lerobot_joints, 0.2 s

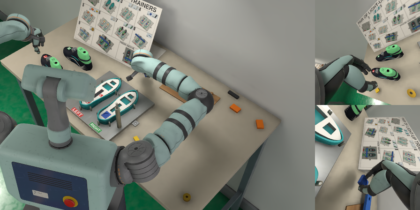R joints 93 52 -71 97 77 -80 56, 632 -110 64, 19 -29 -94, 84 54 0, 12, tips 13 21 104, 12 56 105, 5 37 58. L joints 126 93 -92 117 110 -90 90, 521 297 212, -1 0 -100, -98 -20 1, 31, tips 13 -18 104, 18 -61 105, 3 -61 105. Torso joints 164. Base. Camera -444 -414 1195, 62 15 -77, 24 -97 1
{"right_j1.pos": 93.1, "right_j2.pos": 51.9, "right_j3.pos": -70.7, "right_j4.pos": 96.9, "right_j5.pos": 77.2, "right_j6.pos": -80.3, "right_j7.pos": 55.7, "right_grip.pos": 15, "right_thumb_x.pos": 12.9, "right_thumb_y.pos": 21.4, "right_thumb_z.pos": 104.2, "right_index_x.pos": 12.5, "right_index_y.pos": 55.5, "right_index_z.pos": 105.0, "right_middle_x.pos": 5.3, "right_middle_y.pos": 36.9, "right_middle_z.pos": 57.7, "left_j1.pos": 125.8, "left_j2.pos": 93.2, "left_j3.pos": -91.7, "left_j4.pos": 117.0, "left_j5.pos": 110.2, "left_j6.pos": -90.2, "left_j7.pos": 90.2, "left_grip.pos": 38, "left_thumb_x.pos": 13.0, "left_thumb_y.pos": -17.6, "left_thumb_z.pos": 104.0, "left_index_x.pos": 17.8, "left_index_y.pos": -60.7, "left_index_z.pos": 105.3, "left_middle_x.pos": 3.3, "left_middle_y.pos": -60.8, "left_middle_z.pos": 105.3, "t1.pos": 163.9, "forward.pos": 0.0, "left.pos": 0.0, "turn_left.pos": 0.0}

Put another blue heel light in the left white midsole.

{"right_j1.pos": 96.6, "right_j2.pos": 50.9, "right_j3.pos": -70.2, "right_j4.pos": 102.9, "right_j5.pos": 81.1, "right_j6.pos": -84.5, "right_j7.pos": 58.8, "right_grip.pos": 0, "right_thumb_x.pos": 13.8, "right_thumb_y.pos": 33.0, "right_thumb_z.pos": 101.4, "right_index_x.pos": 14.0, "right_index_y.pos": 44.6, "right_index_z.pos": 102.1, "right_middle_x.pos": 5.2, "right_middle_y.pos": 36.9, "right_middle_z.pos": 56.6, "left_j1.pos": 125.8, "left_j2.pos": 93.2, "left_j3.pos": -91.7, "left_j4.pos": 117.0, "left_j5.pos": 110.2, "left_j6.pos": -90.2, "left_j7.pos": 90.2, "left_grip.pos": 38, "left_thumb_x.pos": 13.1, "left_thumb_y.pos": -17.5, "left_thumb_z.pos": 104.0, "left_index_x.pos": 17.4, "left_index_y.pos": -61.1, "left_index_z.pos": 105.1, "left_middle_x.pos": 3.3, "left_middle_y.pos": -60.8, "left_middle_z.pos": 105.3, "t1.pos": 163.9, "forward.pos": 0.2, "left.pos": 0.0, "turn_left.pos": 0.0}
